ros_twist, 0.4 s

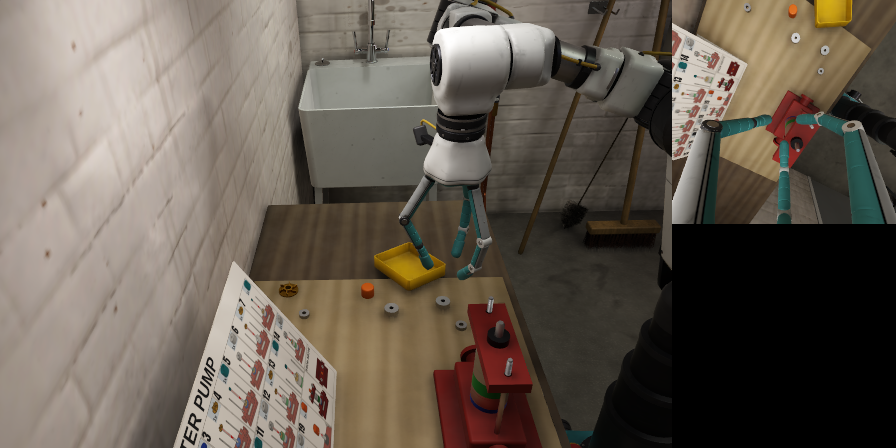R 453 109 303, 0 0 -100, -100 -2 0, 43, tips 0 -28 200, 24 14 199, -24 14 200. Camera 560 731 788, 7 -83 -56, -100 -5 -5

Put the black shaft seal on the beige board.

twist: {linear: {x: -0.130, y: 0.100, z: -0.102}, angular: {x: 0.00, y: 0.00, z: 0.00}}
gripper: {position: 0.044}
thumb: {thumb_x: 0.000, thumb_y: 0.000, thumb_z: 0.000}
index: {index_x: 0.000, index_y: 0.000, index_z: 0.000}
middle: {middle_x: 0.000, middle_y: 0.000, middle_z: 0.000}
